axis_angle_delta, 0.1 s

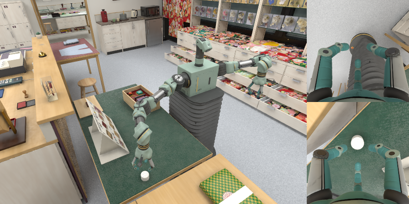R 417 -691 98, 1 -5 -100, -93 -37 1, 60, tips 0 -38 146, 33 19 147, -33 19 147. L 330 330 200, 0 1 -100, 89 -46 0, 50, tips 0 33 146, 28 -17 147, -29 -16 146. Base. Camera 1059 -947 972, -74 39 -55, 48 87 -4

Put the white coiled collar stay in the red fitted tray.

right position: 0.0 0.0 -0.5; gripper: 6.0; thumb: 0.0 0.0 0.0; index: 0.0 0.0 0.0; middle: 0.0 0.0 0.0
left position: 0.0 0.0 0.0; rotation: 0.21 -0.98 -0.05 0.1; gripper: 5.0; thumb: 0.0 0.1 0.0; index: 0.0 0.0 0.0; middle: -0.1 0.0 0.0
